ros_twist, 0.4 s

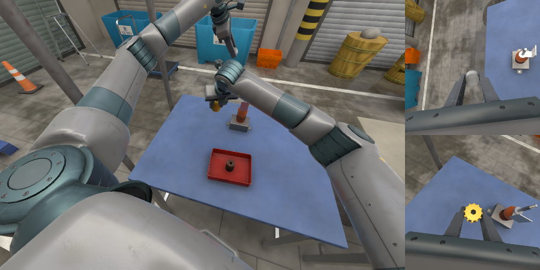R 621 298 208, 42 35 -84, 64 -77 0, 39. L 850 344 362, 52 -21 -83, -80 -44 -40, 36. Base. Camera 122 46 647, 54 35 -77, 55 -84 0

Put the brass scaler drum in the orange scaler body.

right_twist: {linear: {x: 0.127, y: -0.092, z: 0.118}, angular: {x: 0.00, y: -0.01, z: -0.65}}
right_gripper: {position: 0.029}
left_twist: {linear: {x: 0.000, y: 0.000, z: 0.000}, angular: {x: 0.00, y: 0.00, z: 0.00}}
left_gripper: {position: 0.000}
cmd_vel: {linear: {x: 0.000, y: 0.000}, angular: {z: 0.000}}
